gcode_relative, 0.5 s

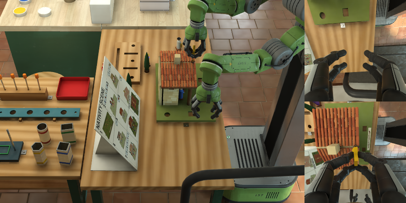R 438 63 266, 0 0 -100, -100 0 0, 2, tips 19 -8 145, 18 10 146, -18 5 145, -18 -5 145. L 408 355 195, 0 -1 -100, -100 9 0, 42, tips 19 29 147, 18 -29 146, -18 -29 146, -18 28 146. Base. Camera 636 1458 1383, -1 -70 -71, -100 1 1

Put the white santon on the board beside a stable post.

T1 G91 G1 X0.2 Y-1.2 Z-3.4 A0.6 B3.0 C0.0 S0.0
T2 G91 G1 X0.3 Y0.0 Z-0.1 A0.0 B0.0 C0.0 S41.9
